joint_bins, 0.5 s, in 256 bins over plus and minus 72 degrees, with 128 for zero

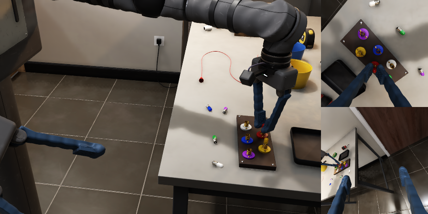R joints -23 58 42 142 96 -82 -115, 438 -369 171, 75 28 -60, 1 -91 -42, 124. L joints 84 -2 -76 28 110 -110 107, 714 63 44, 2 -1 -100, -67 74 -2, 8. Camera 624 -707 547, -18 83 -53, 98 22 1

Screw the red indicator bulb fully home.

128 128 128 128 128 128 128 255 127 127 133 127 124 126 21 1
